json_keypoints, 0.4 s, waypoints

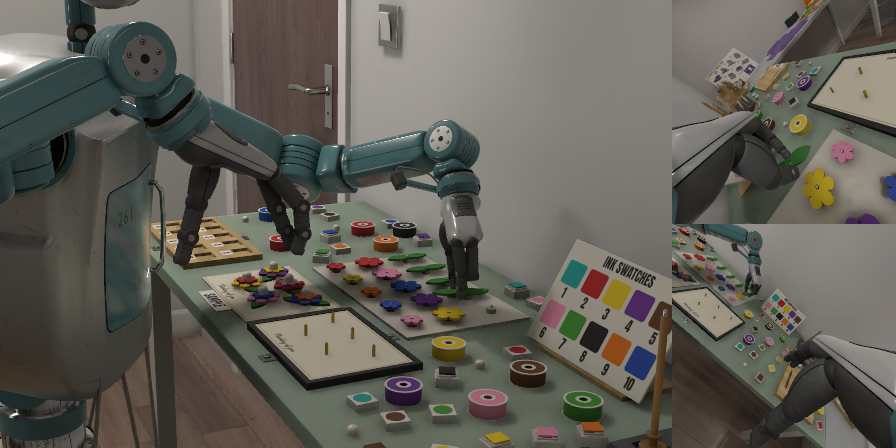R 362 -324 263, 0 0 -100, 86 50 0, 96, tips 15 -12 123, 21 106 124, 4 106 125. L 594 143 67, 1 -3 -100, -25 97 -3, 5, tips 15 -33 124, 15 -61 125, 6 -44 73. Base. Camera 562 -1302 564, -10 96 -27, 99 10 0
{"right": {"points": [361.4, -324.2, 383.3, 311.5, -353.2, 263.2, 411.7, -294.8, 263.5], "thumb": [15.0, -12.0, 123.1], "index": [21.2, 105.6, 124.3], "middle": [4.0, 106.3, 125.3]}, "left": {"points": [592.2, 147.1, 186.6, 590.8, 155.5, 66.2, 597.2, 131.4, 67.0], "thumb": [14.9, -32.7, 124.3], "index": [15.4, -61.3, 125.1], "middle": [6.4, -43.8, 72.6]}, "base": [0.0, 0.0, 0.000]}

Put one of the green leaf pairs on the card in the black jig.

{"right": {"points": [361.4, -324.2, 383.3, 311.5, -353.2, 263.1, 411.8, -294.8, 263.5]}, "left": {"points": [511.8, 50.0, 178.6, 512.2, 56.8, 58.2, 510.3, 33.7, 59.2], "thumb": [14.9, -33.5, 123.7], "index": [15.5, -60.9, 124.5], "middle": [6.3, -43.7, 72.4]}}
